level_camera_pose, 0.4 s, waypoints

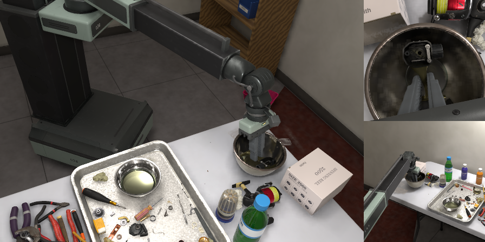R 288 779 653, 16 96 -22, -81 0 -58, 12. Camera 828, 4 70 71, 100 -6 0
R572695413516596478419500442012

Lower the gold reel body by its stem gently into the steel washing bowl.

R572695413516596478419500442040
